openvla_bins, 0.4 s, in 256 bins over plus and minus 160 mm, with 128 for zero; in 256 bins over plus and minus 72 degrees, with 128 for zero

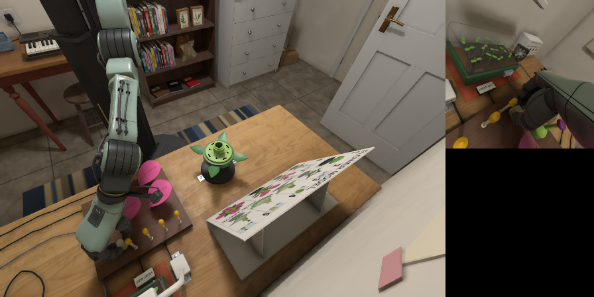R -276 252 540, -4 62 78, -53 65 -55, 14, tips 19 37 148, 30 70 150, 8 71 150, -13 48 73. Base. Camera 1470, 4 -63 -78

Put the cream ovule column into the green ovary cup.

131 106 108 128 128 128 1 128 128 128 128 128 128 128 128 128 128 129 126 128 128 128
